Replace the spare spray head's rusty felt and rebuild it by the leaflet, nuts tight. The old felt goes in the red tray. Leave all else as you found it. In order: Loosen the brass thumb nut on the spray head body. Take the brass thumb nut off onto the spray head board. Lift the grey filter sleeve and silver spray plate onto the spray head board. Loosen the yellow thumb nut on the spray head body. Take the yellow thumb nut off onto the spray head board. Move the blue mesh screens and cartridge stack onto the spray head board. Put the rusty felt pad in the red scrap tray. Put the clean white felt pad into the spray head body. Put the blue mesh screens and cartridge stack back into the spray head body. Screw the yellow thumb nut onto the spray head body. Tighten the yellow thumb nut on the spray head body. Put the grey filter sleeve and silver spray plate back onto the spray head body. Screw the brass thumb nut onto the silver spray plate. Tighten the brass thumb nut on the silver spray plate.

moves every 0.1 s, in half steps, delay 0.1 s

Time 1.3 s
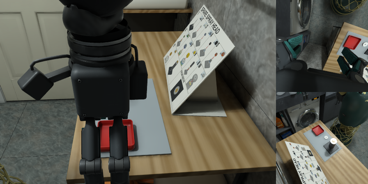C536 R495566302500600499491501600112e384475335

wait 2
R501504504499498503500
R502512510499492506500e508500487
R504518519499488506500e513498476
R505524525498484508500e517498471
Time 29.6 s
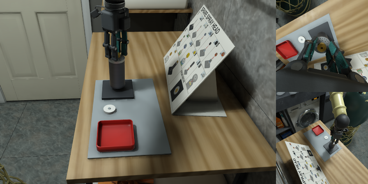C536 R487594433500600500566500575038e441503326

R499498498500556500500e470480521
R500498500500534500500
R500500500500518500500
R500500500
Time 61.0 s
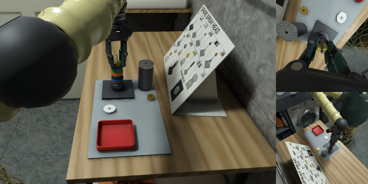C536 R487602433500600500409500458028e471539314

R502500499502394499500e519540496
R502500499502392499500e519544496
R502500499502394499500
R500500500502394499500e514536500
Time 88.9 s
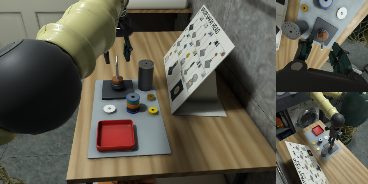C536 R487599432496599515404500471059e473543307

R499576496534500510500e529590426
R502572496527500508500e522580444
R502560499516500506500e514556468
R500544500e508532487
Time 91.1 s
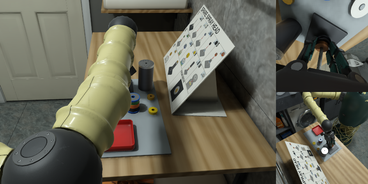C536 R487618431489592537404500471039e480564290

R500414500e488462501
R500404500e486456505
R499398496e483452504
R500410478e484460487
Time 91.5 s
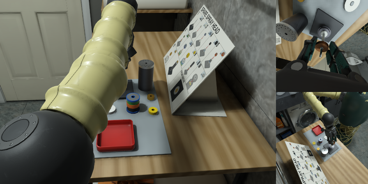C536 R487600431489592537404500472039e477556291

R501430456497500499500e484470470
R503462427494500499500e483480444
R503488406492500498500e484494424
R503498396492500498500e482500415
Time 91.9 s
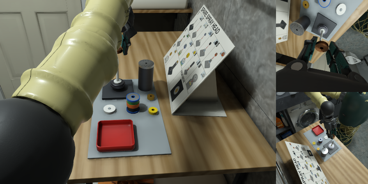C536 R488585422490593535404501472039e473549284

R502500394492500498500e479500417
R503502396490500500500e476502419
R503504396490500500500e472502422
R502508394489498498500e471506420
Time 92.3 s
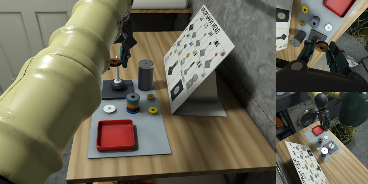C536 R488584399492595530404501472039e469549265

R501514397491498497500e471512423
R503538410492500498500e475520432
R504564424490500500500e482528442
R503584449489500498500e494532463
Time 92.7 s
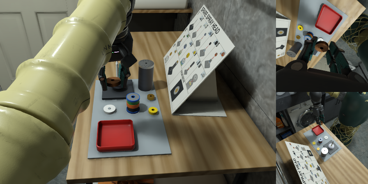C536 R489589377493597525404501472039e462552248

R502596472489500498500e504534481
R502596489491500497500e508530494
R501588497493500497500e510528500
R500568500e510528500
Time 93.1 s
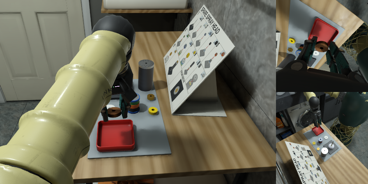C536 R490608369495598518404500471039e463559243

R500548500
R500526500
R498508501
hold
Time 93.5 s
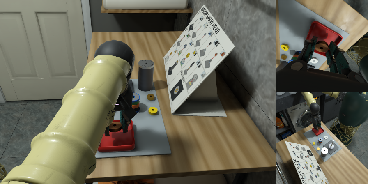C536 R490620369495599516404500471039e464563242

hold
R501520502
R501540502
R501544502e506524498
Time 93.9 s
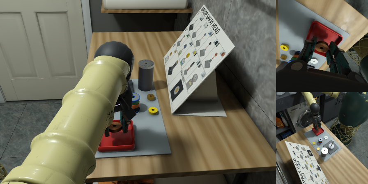C536 R489621369495599516404500471039e464564243

R500532500
R500518500
hold
hold
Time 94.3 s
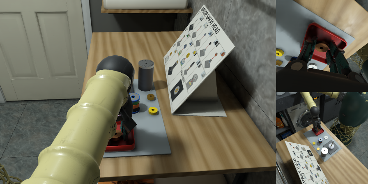C536 R490628369495599516404500471039e465567242

R500500500500500500515
hold
hold
hold
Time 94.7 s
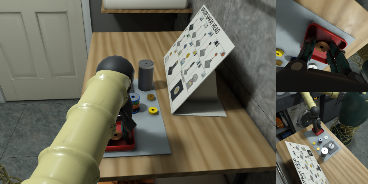C536 R490628369495599517404500471051e465567242

R499494503
R497472507497502499500
R494450516497504499500e502470520
R490456548493512497500e516462555
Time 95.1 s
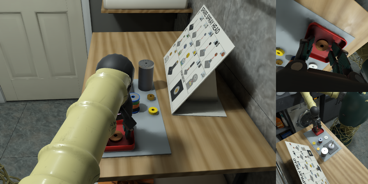C536 R490626370495599516404500472055e465565243

R484480579488520496500e529456592
R480496597484522499500e534454615
R476498599484524499500e530458620
R478500588486522497500e521464612
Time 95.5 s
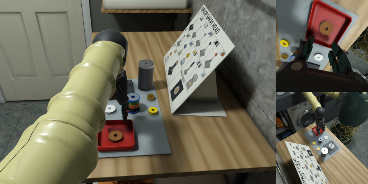C536 R487620385498600508401500484055e470556260

R481506579489518498500e516474601
R488516557494510499500e512490570
R494524533e509504538
R498518511e505508511
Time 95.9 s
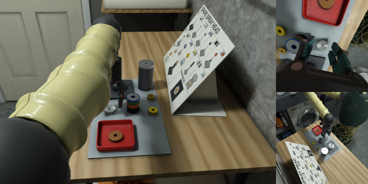C536 R483622401500600500400500497055e474551281

Re501504502
R498500501500500500500
hold
R500502500
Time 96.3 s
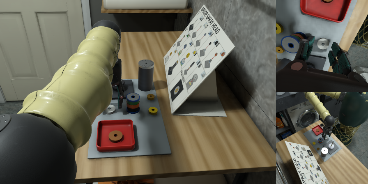C536 R482624403500600500400500497055e475552283

R496512498
R494524499
R496528501
R498522501e507518500
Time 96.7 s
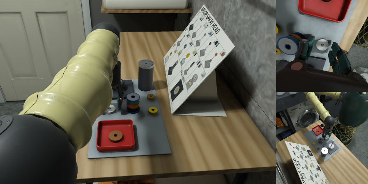C536 R482627402500600500400500497055e475552283

R500512500e504512499
R500504500
hold
hold
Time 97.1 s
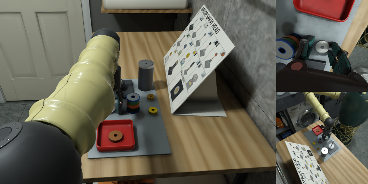C536 R482630403500600500400500497055e476554283

R500500500500500500481
hold
hold
hold
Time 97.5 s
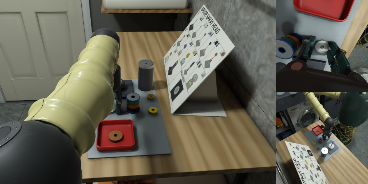C536 R482630403500600500400500497038e476554283

hold
R500500500500500500496
hold
hold
R498478501
